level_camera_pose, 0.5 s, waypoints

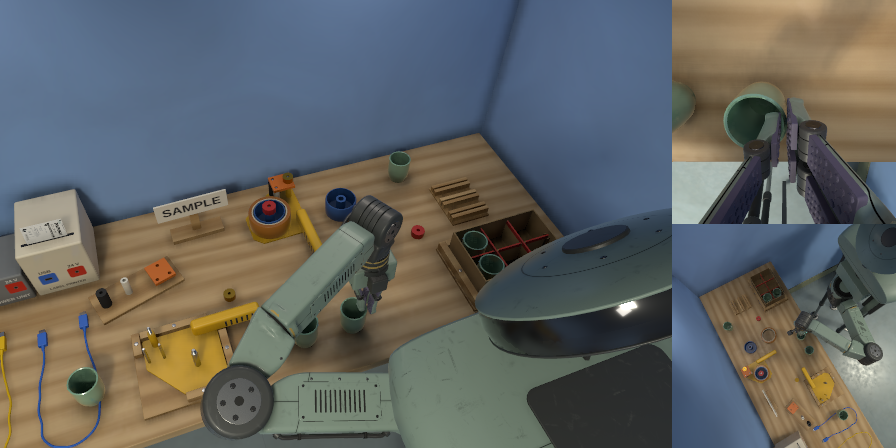R 87 953 611, 0 100 0, 94 0 35, 5. Base. Camera 1031, 2 76 65, 100 -3 0
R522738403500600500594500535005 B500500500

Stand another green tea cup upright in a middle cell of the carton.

R524719403500600500594500535000
